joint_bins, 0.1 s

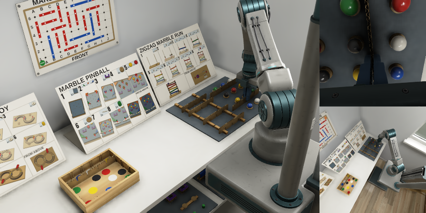R joints 34 55 -15 96 25 33 23, 441 -382 792, 1 1 -100, -100 -3 -1, 3. Torso joints 552. Base. Camera -375 842 1741, 63 -53 -57, -67 -74 -6

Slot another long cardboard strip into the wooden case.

128 126 128 129 128 129 128 1 128 128 128 128
